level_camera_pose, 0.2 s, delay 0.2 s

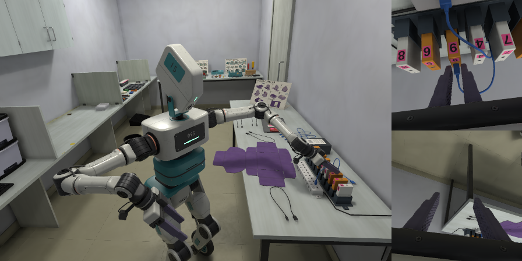R -86 638 601, 57 82 10, -18 0 98, 70. L 704 729 1033, 80 60 -7, 8 0 100, 18. Base. Camera 860, -2 40 91, 100 6 0
R478659400557582510482500598070 L676682508580560493508500600018 B500500500

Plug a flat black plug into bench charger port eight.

L672679509580560493509500600022
